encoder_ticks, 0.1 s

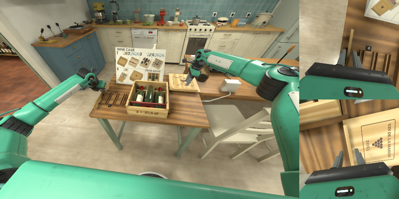R joints 95 24 -106 52 -66 77 -65, 783 -202 108, -1 21 -98, 100 0 -1, 37. L joints 49 57 -46 93 -122 76 27, 681 436 52, 42 1 -91, 1 -100 0, 22. Torso joints 573. Base. Head 7 46. Camera 137 11 565, 69 8 -72, 11 -99 0
3133,2321,839,2644,1292,2921,1308,37,2610,2701,1522,3111,662,2917,2357,22,573,0,0,2048,2122,2572

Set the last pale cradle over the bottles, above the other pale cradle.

3133,2321,839,2644,1292,2921,1308,37,2605,2701,1521,3110,659,2910,2358,22,573,0,0,2048,2122,2572
